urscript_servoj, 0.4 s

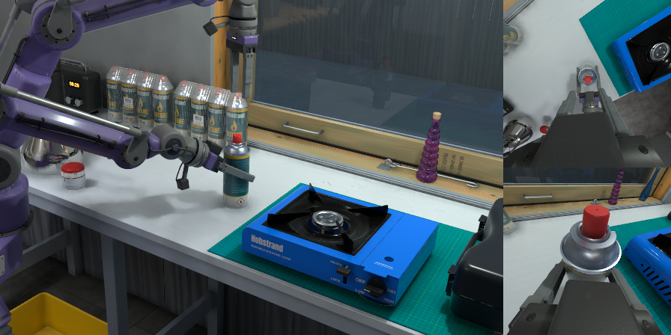R joints -65 54 114 -9 26 1, 323 612 885, 37 78 -50, 90 -43 0, 67. L joints 54 23 71 7 85 10, 316 603 1104, 0 0 -100, 90 -43 0, 44. Torso joints 263. Camera 1064 -556 1503, -48 78 -40, 84 53 4
servoj([-1.1284, 0.9400, 1.9832, -0.1586, 0.4584, 0.0183]) # right
rq_move(42) # right
servoj([0.9347, 0.3931, 1.2351, 0.1247, 1.4801, 0.1804]) # left
rq_move(115) # left
set_torso([0.263])

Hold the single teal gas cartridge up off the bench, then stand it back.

servoj([-1.1323, 0.9133, 1.9487, -0.1664, 0.4593, 0.0267]) # right
rq_move(74) # right
servoj([0.9347, 0.3908, 1.2353, 0.1247, 1.4796, 0.1804]) # left
